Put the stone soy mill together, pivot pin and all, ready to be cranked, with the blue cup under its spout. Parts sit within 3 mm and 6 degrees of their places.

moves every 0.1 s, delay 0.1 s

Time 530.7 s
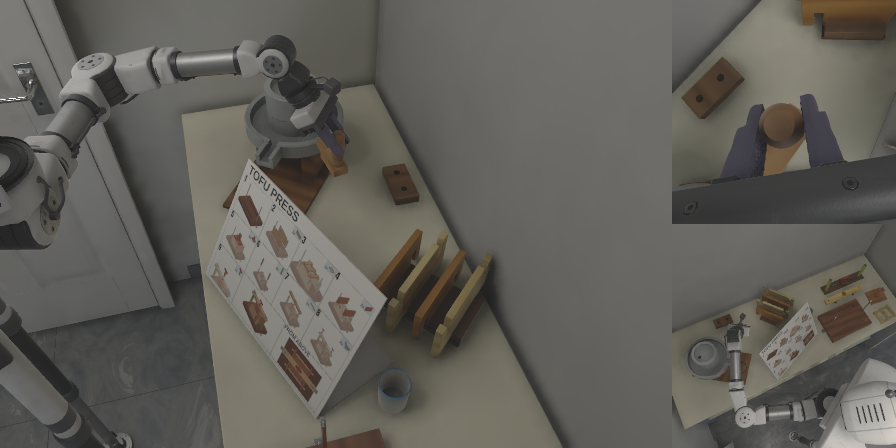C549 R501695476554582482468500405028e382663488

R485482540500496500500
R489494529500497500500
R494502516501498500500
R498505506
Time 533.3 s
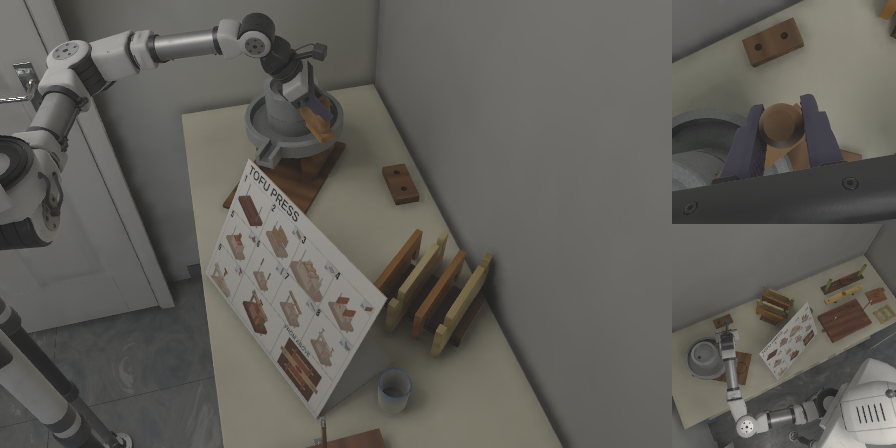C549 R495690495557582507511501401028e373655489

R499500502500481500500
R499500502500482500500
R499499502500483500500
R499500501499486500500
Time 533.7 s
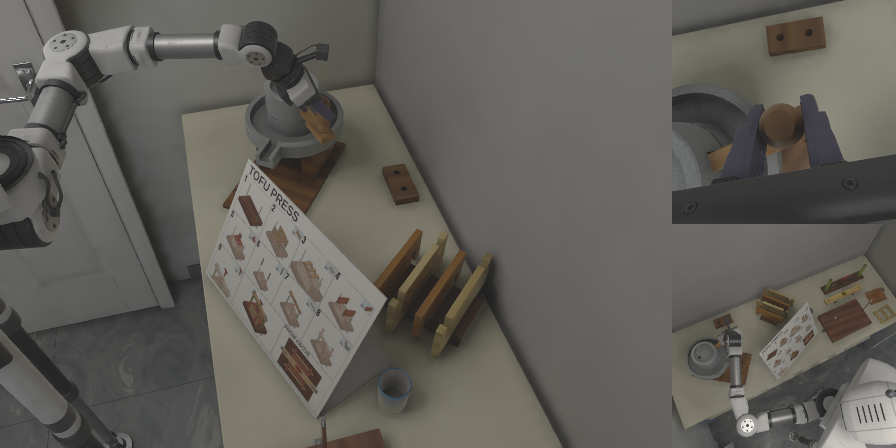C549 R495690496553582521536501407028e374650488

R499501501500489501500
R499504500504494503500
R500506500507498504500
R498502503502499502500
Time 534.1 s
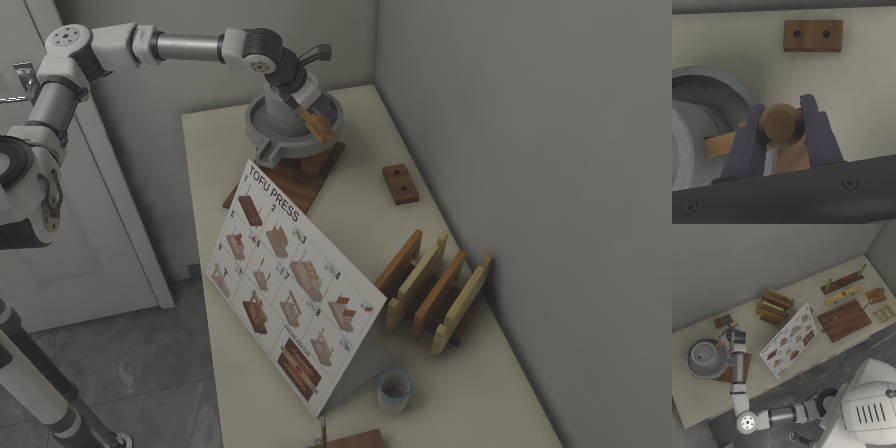C549 R495691496549582529547503412028e376648487

R496494507494500498500
R494490510490500495500
R493491511491500495500
R496498506499500499500
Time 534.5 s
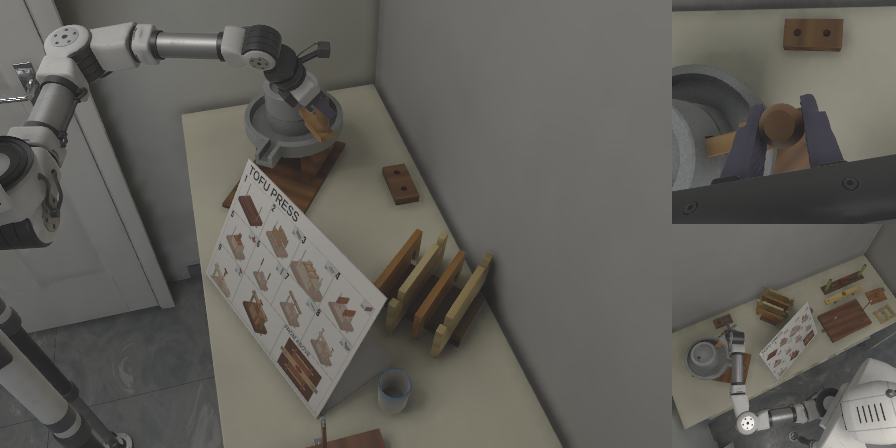C549 R494690498551582525548497412028e374649488

R500505501507500503500
R503509496511500506500
R503508496509500505500
R500501499501500501500
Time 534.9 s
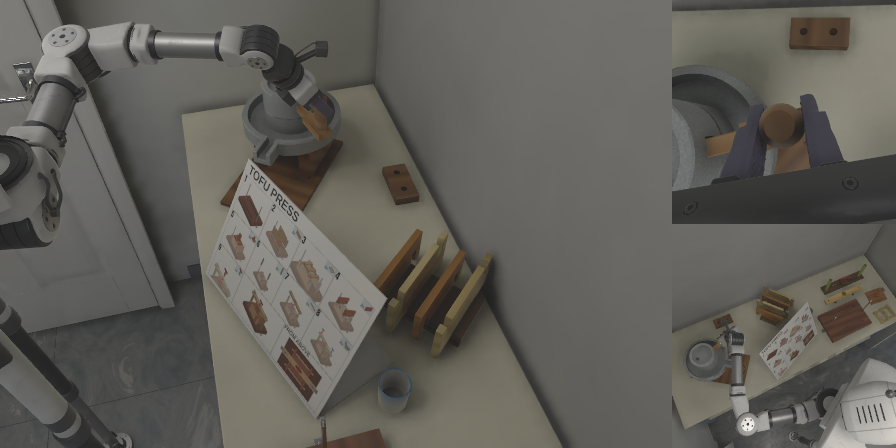C549 R493691499549582530548503412028e375648488

R498494503493500496500
R496490506489500494500
R496492506491500495500
R499498503498500499500
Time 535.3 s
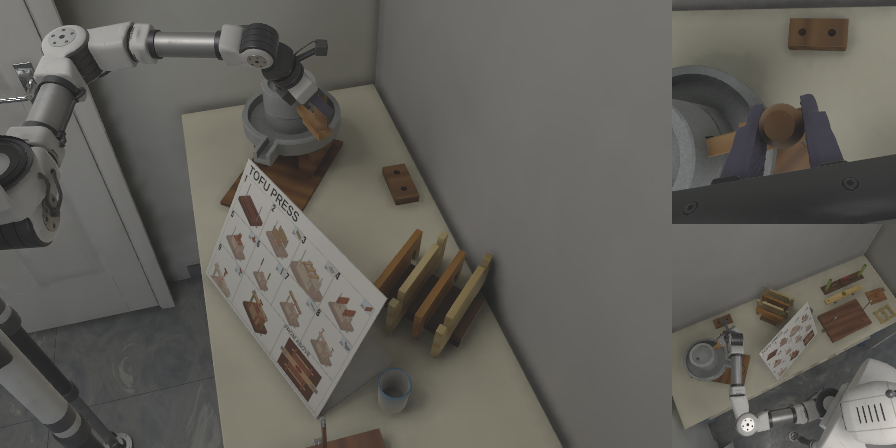C549 R493689500551582525548497412028e373649488

R501505499506500503500
R500505500507500504500
R498502503
R497500506
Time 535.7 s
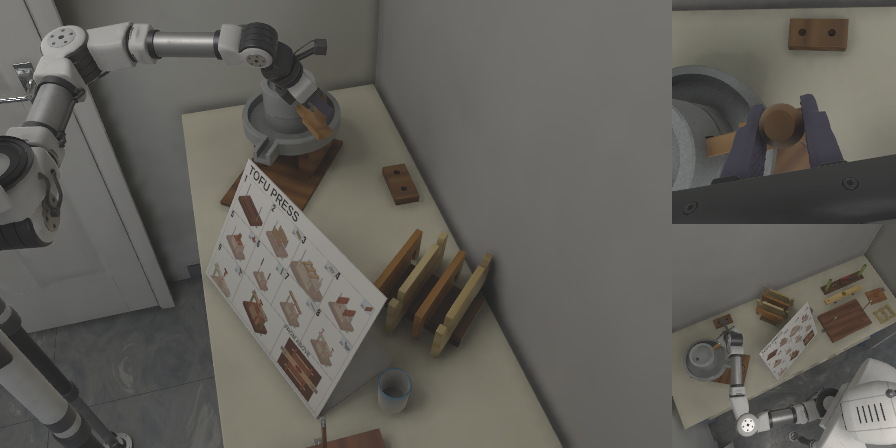C549 R493690500550582527548500412028e373648488

R496500506
R498500504
hold
hold
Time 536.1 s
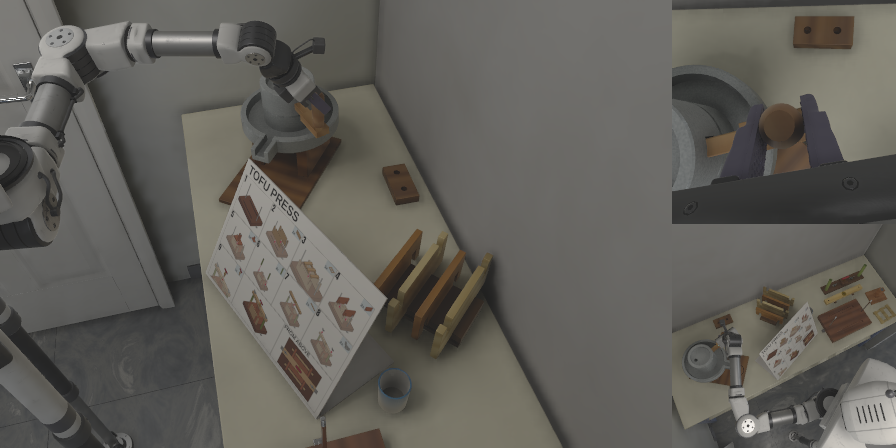C549 R491690502550582527548500412028e372649488

hold
R499500499501502499500
R498499498501504499500
R497499498501505498500
R497499498501505498500
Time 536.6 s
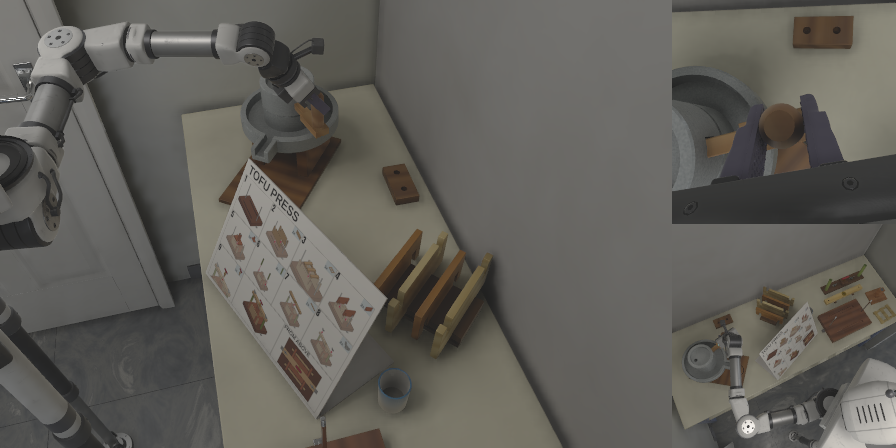C549 R491690502551582527546501411028e371649488

R497500499
hold
R499500502
hold
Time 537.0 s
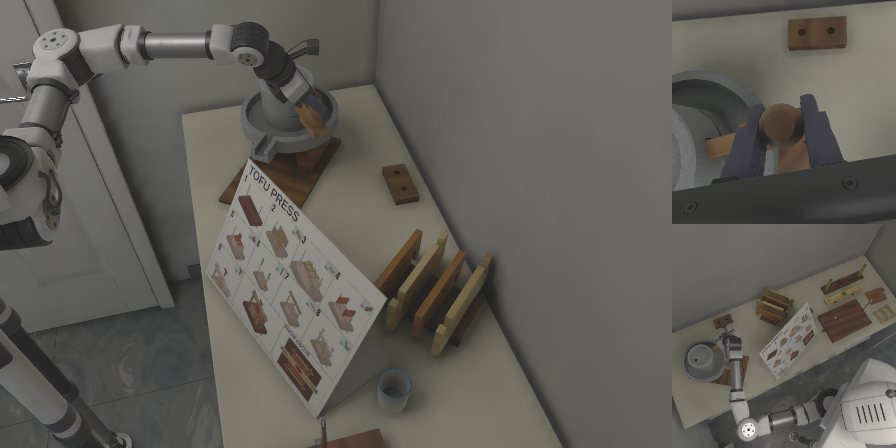C549 R490690501554581525542500409028e369650488

R499500503
hold
hold
R499500502
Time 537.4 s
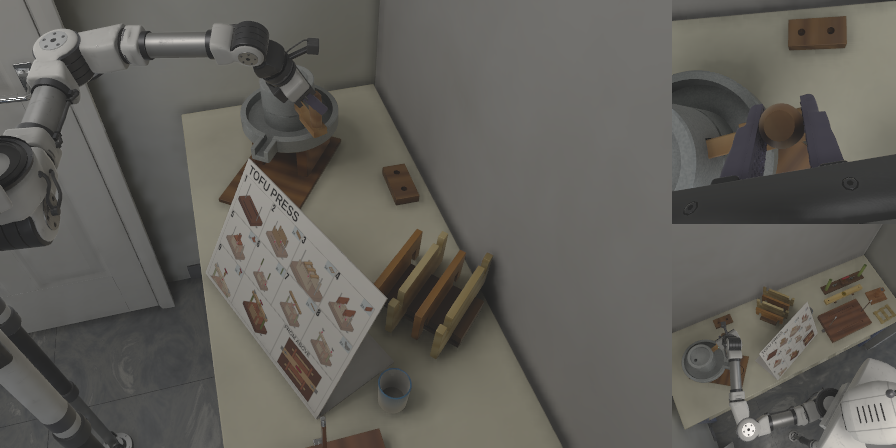C549 R490690501554581525542500409028e369650488

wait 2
R500500500
R500501499500501501500
R500501498500503502500
R500500498499504502500
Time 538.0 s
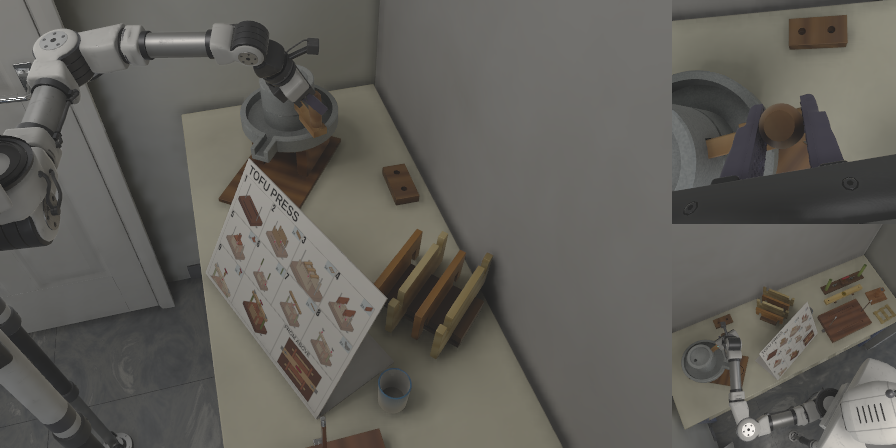C549 R490690501553581524541500409028e369650488

R500500498499503501500
hold
R500500499500501500500
hold
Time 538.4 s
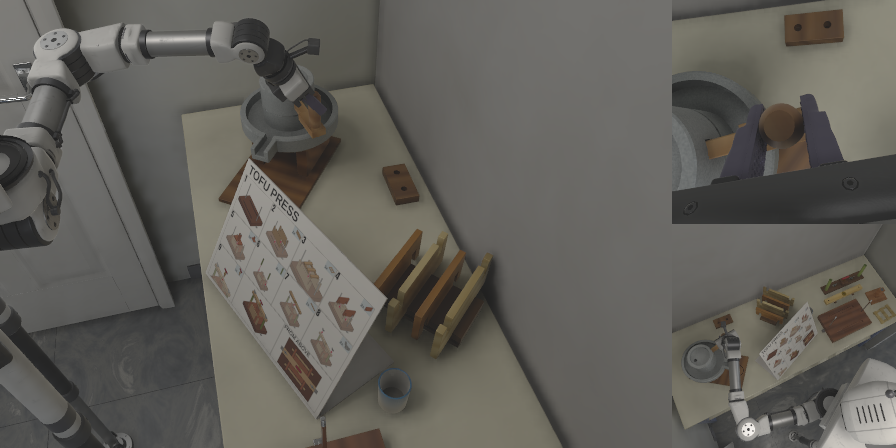C549 R490690501553582522538501408028e369650488

hold
R501503499505500503500
R501505499509500505500
R501506499505500503500
R499504500497500498500
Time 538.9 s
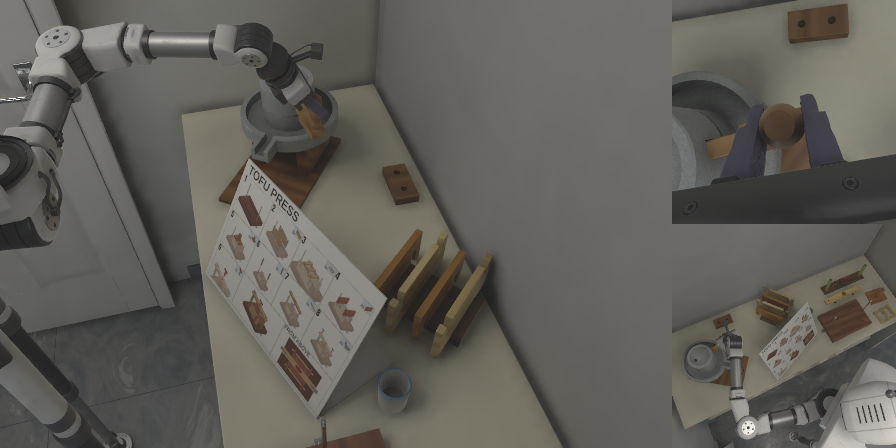C549 R490691500550582527538508408028e371648488

R498500502492500496500
R498496504490500495500
R498492505489500495500
R498491505491500495500
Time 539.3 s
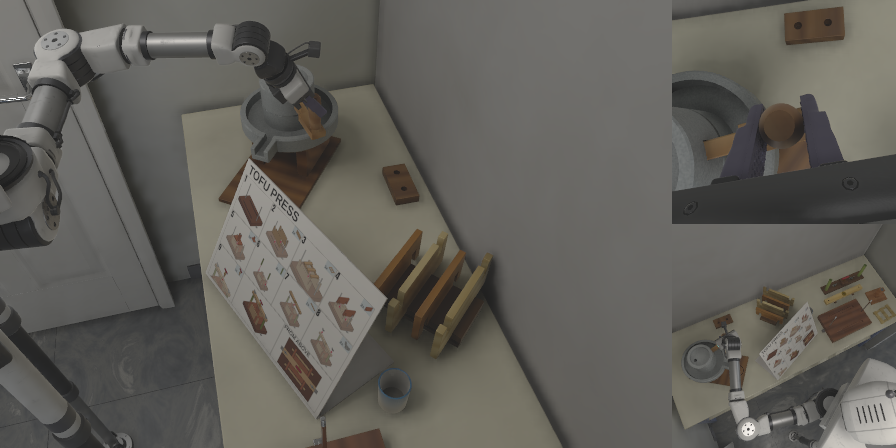C549 R490691501553582521538500407028e369651488

R498493504497500498500
R499496503504500502500
R500500500509500505500
R501505498511500505500
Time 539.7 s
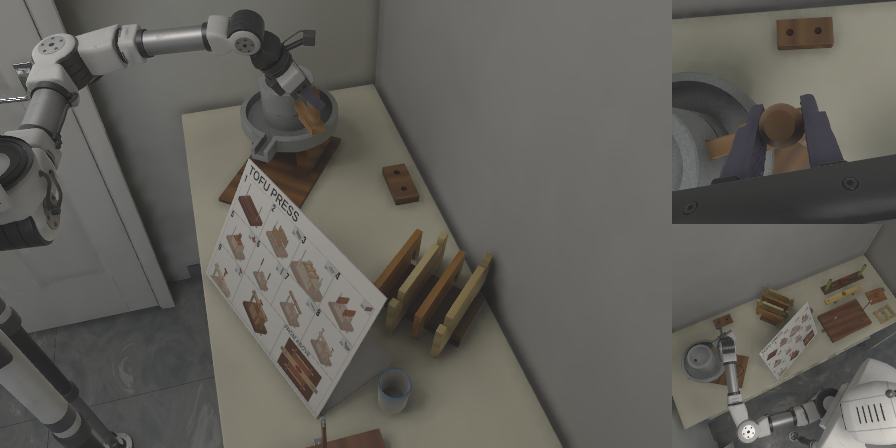C549 R489688502555582518538495407028e368651488

R501508496511500505500
R502509496509500505500
R501507497502500502500
R501505498495500498500
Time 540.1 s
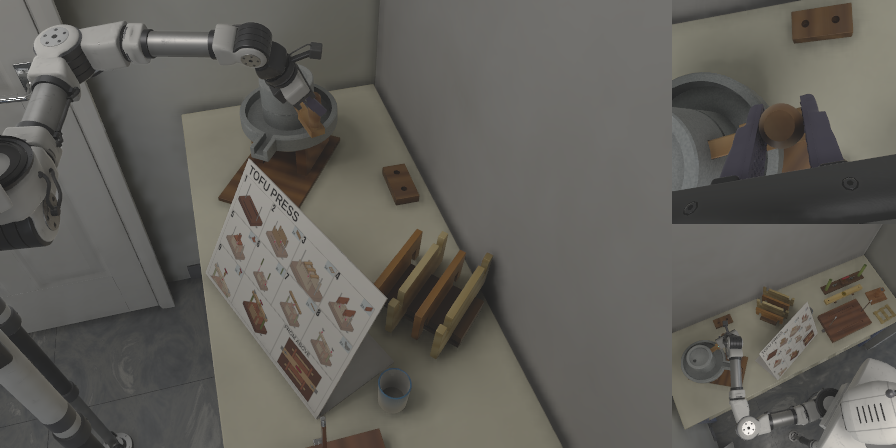C549 R490691501550582528538509408028e371648488

R499500500491500495500
R499496502489500495500
R499492504489500495500
R498491504490500495500
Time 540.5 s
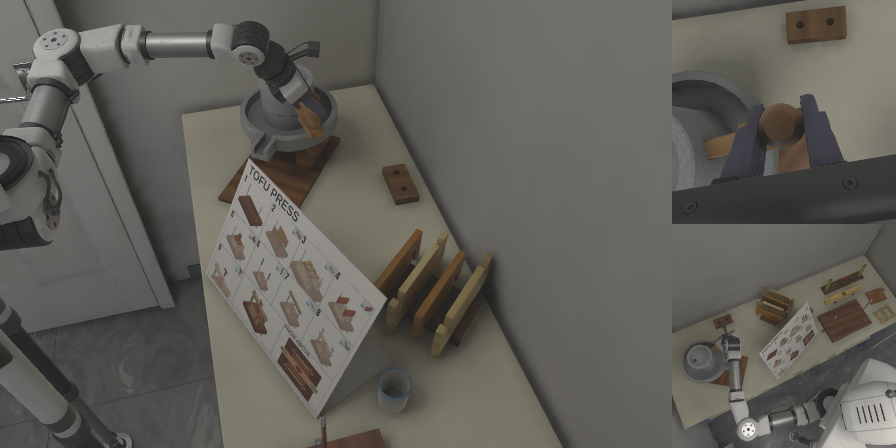C549 R489691502553582522538500407028e369651488

R498492503497500498500
R499495502504500501500
R501500500509500504500
R501505498509500505500
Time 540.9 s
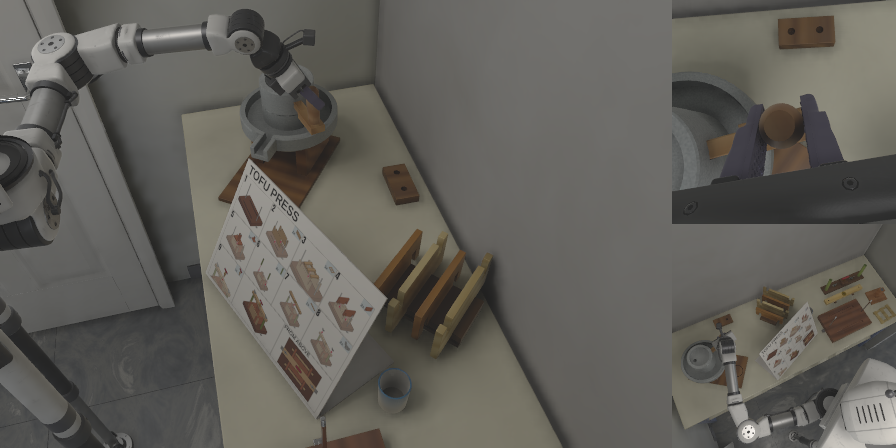C549 R489688503555582517538494408028e368652488

R501505498505500503500
R500503499500500500500
hold
R500502500
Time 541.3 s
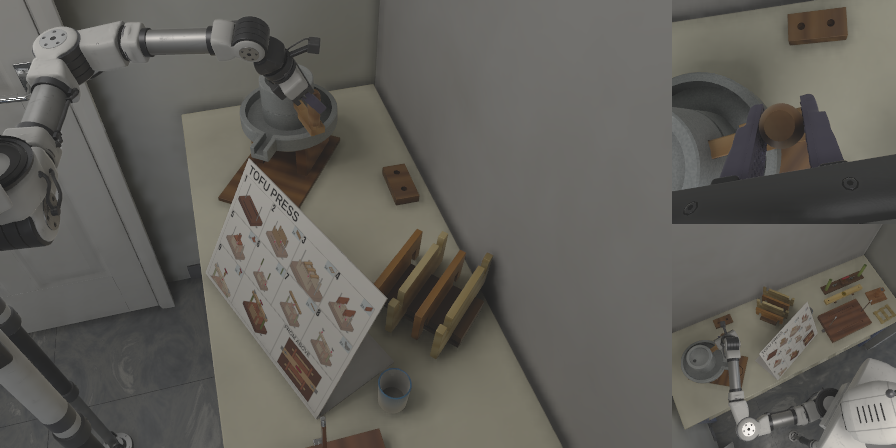C549 R489690502552582523538502407028e369649488

hold
hold
R500503499504500502500
R501505498509500505500
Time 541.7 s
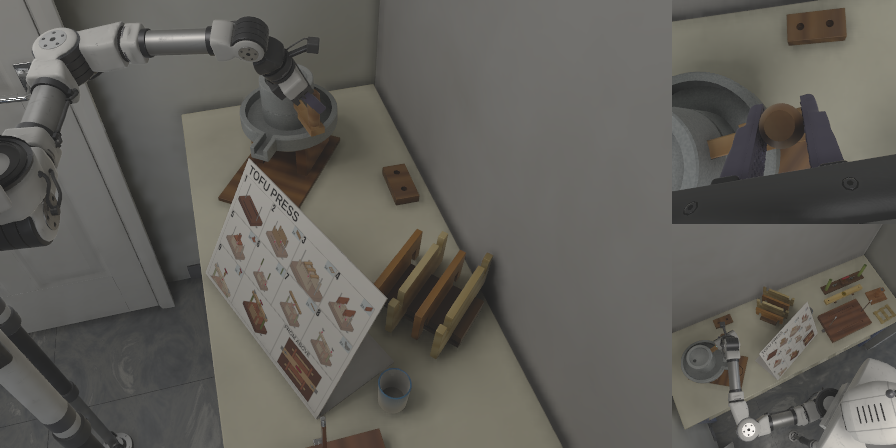C549 R489690502552582522538501407028e369650488

R501506498511499506500
R501507498509500505500
R500506499503500501500
R500504500496500498500
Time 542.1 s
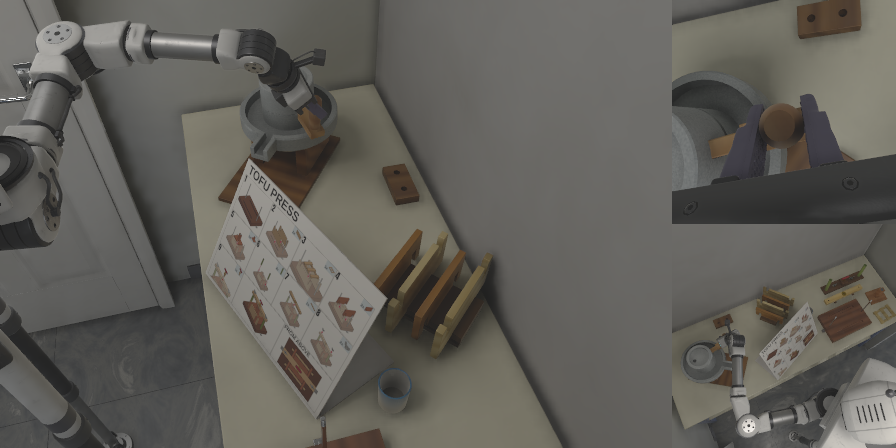C549 R490692501547582532537515408028e372646487

R499497502488500494500
R498490505483500492500
R496484508482500491500
R496484508484500492500
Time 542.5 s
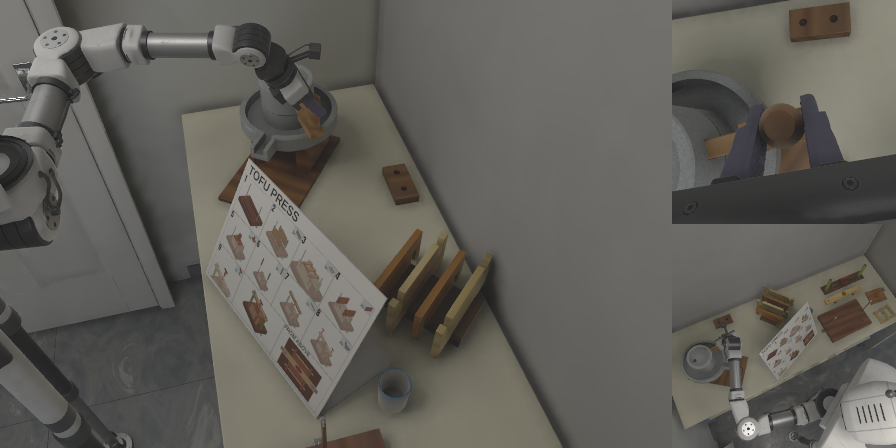C549 R489691502552582522538501408028e369650488

R497488506493500496500
R499493503504500501500
R501502499513500506500
R503511494516500508500
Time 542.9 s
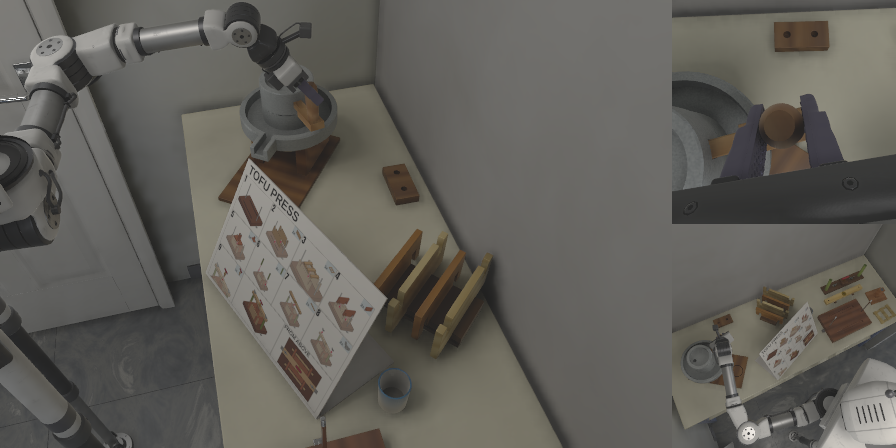C549 R488687504557581512537488408028e366653488

R503516492518500509500
R503516492516500508500
R502512495507500504500
R501506498496500499500
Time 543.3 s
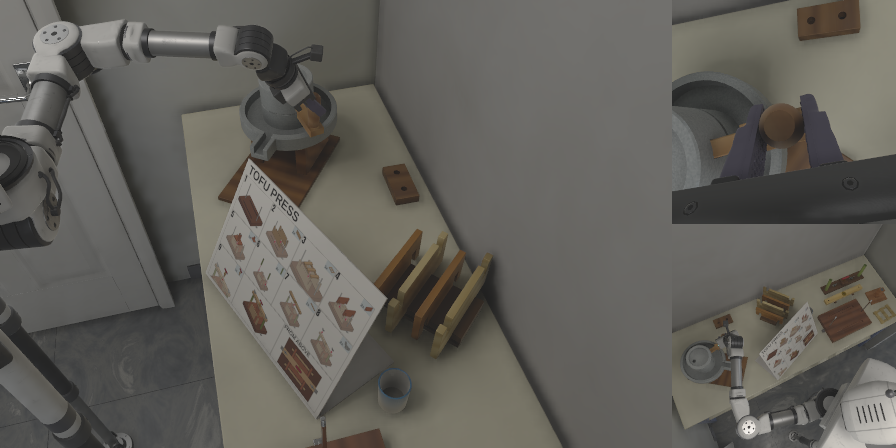C549 R490692502547581534537516409028e372645487

R499498501487500494500
R498490504482500492500
R496485508481500491500
R496484509484500491500
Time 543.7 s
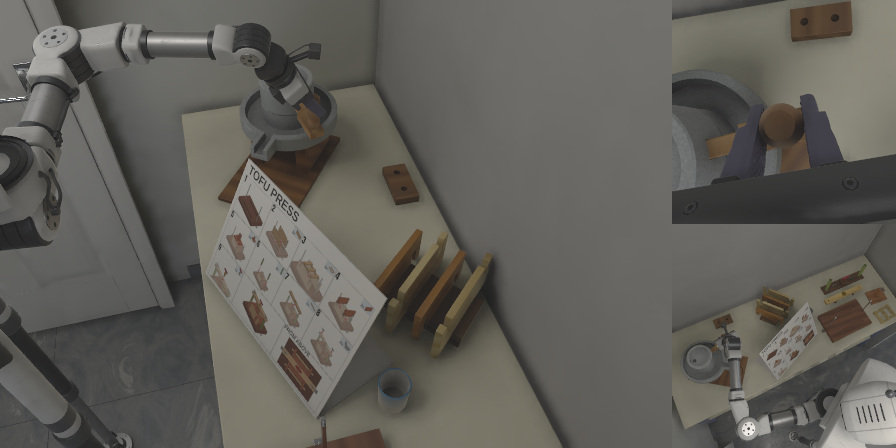C549 R489690503553583519538497408028e367652488

R497488507493500496500
R499493503504500501500
R501502498512500505500
R502510494513500506500
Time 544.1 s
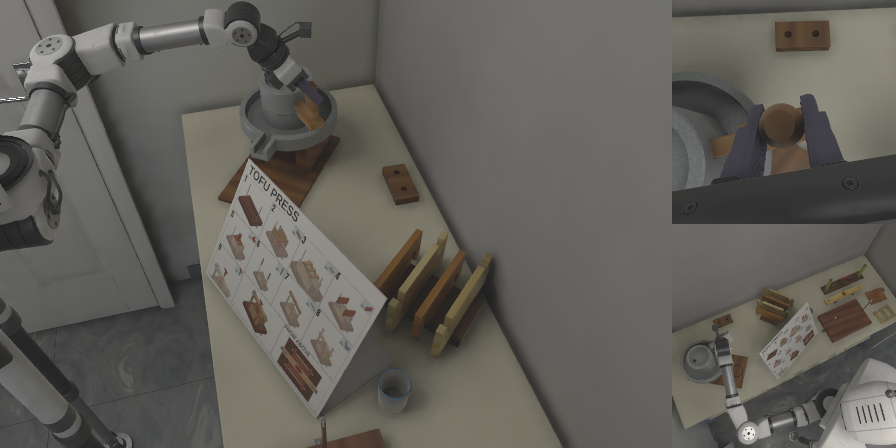C549 R488687505557581512537488408028e366653488

R502510495508500505500
R501505498502500502500
hold
hold
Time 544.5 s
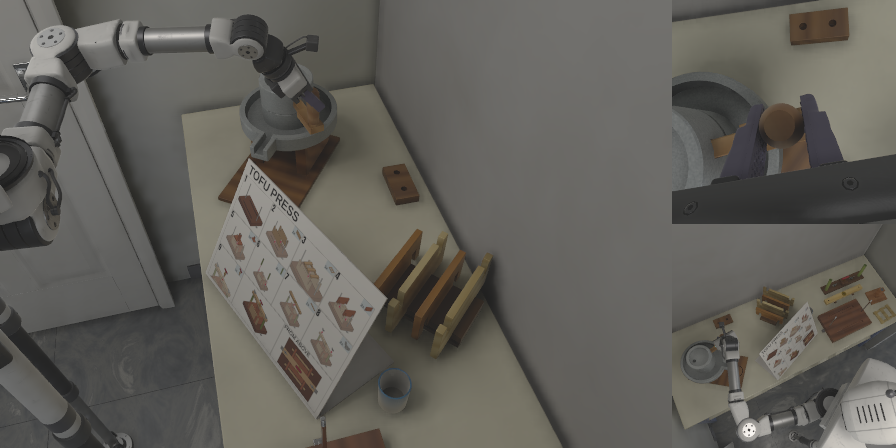C549 R489689503552582523538502407028e369649488

hold
R500504499504500502500
R500507498509500505500
R501508498511499506500
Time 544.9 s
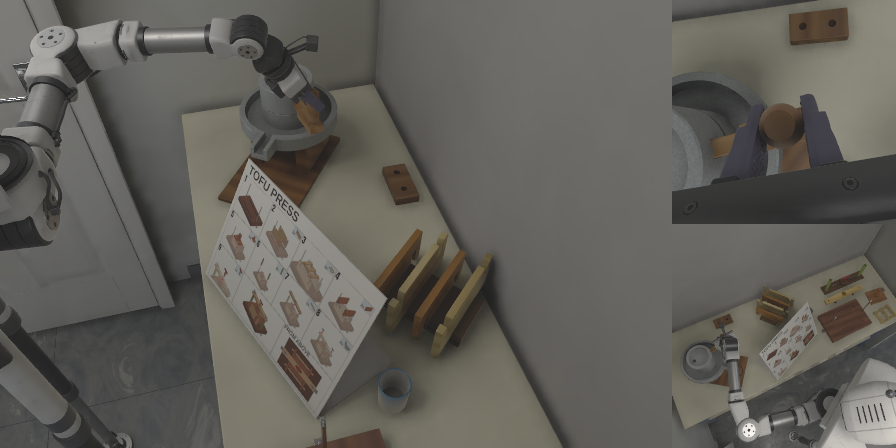C549 R489690503552582524538503407028e369648488

R501508498508499505500
R501506498502500501500
R500504499495500497500
R499498502488500494500
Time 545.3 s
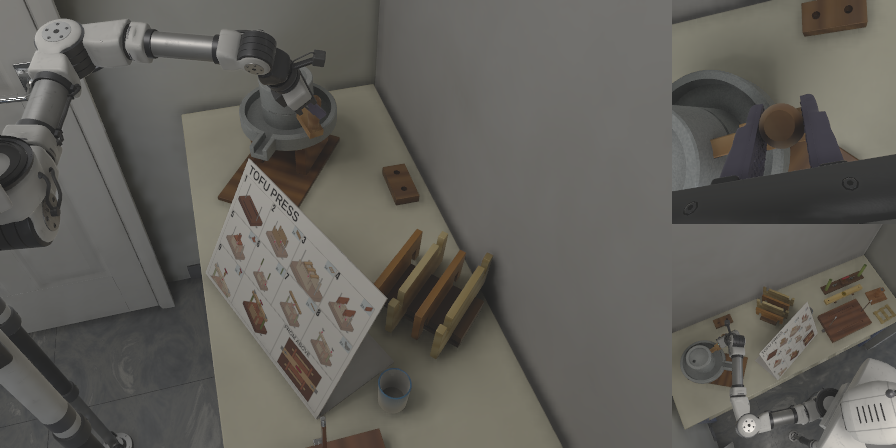C549 R489693502547582533538515409028e372645487

R498490505483500492500
R497484508481500491500
R496484509483500491500
R497488507493500496500
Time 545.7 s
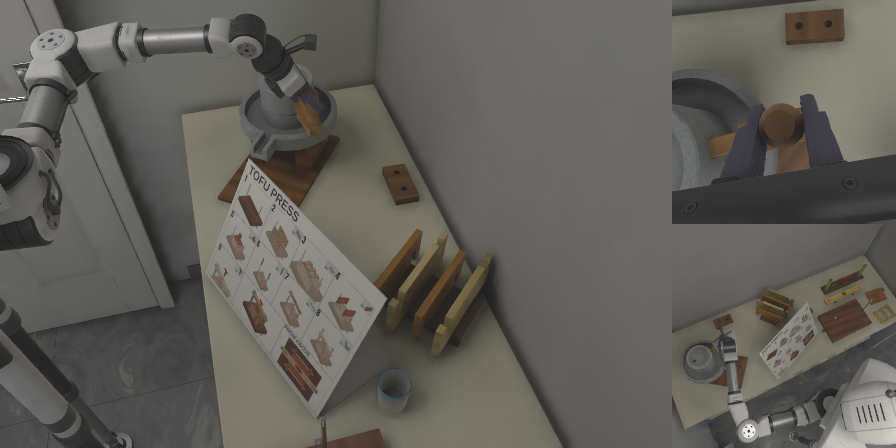C549 R488690504555582516538493408028e367651488

R498494503504500501500
R501502498513500506500
R502510494517500508500
R503515493518500509500
